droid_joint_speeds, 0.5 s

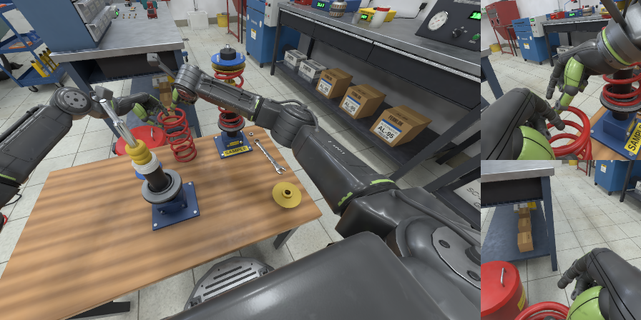R joints 79 10 -69 64 37 -64 98, 709 15 857, 31 53 -79, 87 -50 0, 24, tips 15 20 124, 15 74 125, 6 44 74, -10 40 66, -21 39 60. L joints 76 33 -67 69 103 -48 0, 633 67 857, -7 -55 -83, -84 48 -25, 20, tips 15 -22 125, 15 -71 125, 6 -43 74, -10 -40 66, -21 -39 59. Torso joints 240. Base. Camera 96 -25 1204, 60 -22 -77, -34 -94 0

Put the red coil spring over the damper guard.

[-0.07, 0.00, -0.01, 0.00, -0.06, 0.05, 0.03, 0.90, -0.001, 0.022, -0.005, 0.000, -0.019, -0.005, 0.000, 0.000, -0.003, 0.000, 0.000, -0.005, 0.000, 0.000, -0.003, -0.08, -0.01, 0.01, -0.02, -0.01, 0.05, -0.07, 0.79, 0.000, 0.000, 0.000, 0.000, 0.000, 0.000, 0.000, 0.000, 0.000, 0.000, 0.000, 0.000, 0.000, 0.000, 0.000, 0.000, 0.000, 0.000, 0.000]
